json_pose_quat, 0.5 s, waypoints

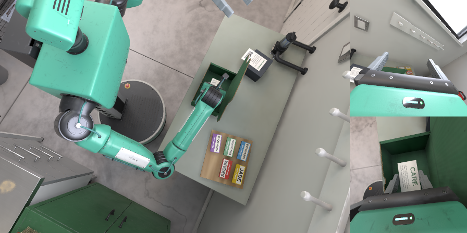R 561 98 83, 13 54 -83, 97 -23 0, 54. L 530 196 525, 79 -58 -19, -49 -78 39, 110. Base. Camera 433 -272 1046, -4 18 -98, 98 21 0
{"right": {"position": [0.561, 0.098, 0.083], "rotation": [0.181, -0.751, -0.592, -0.230], "gripper": 0.054}, "left": {"position": [0.530, 0.196, 0.525], "rotation": [0.317, 0.765, -0.088, 0.554], "gripper": 0.110}, "base": [0.000, 0.000, 0.000]}

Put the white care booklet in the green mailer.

{"right": {"position": [0.563, 0.101, 0.022], "rotation": [0.179, -0.754, -0.589, -0.231], "gripper": 0.052}}
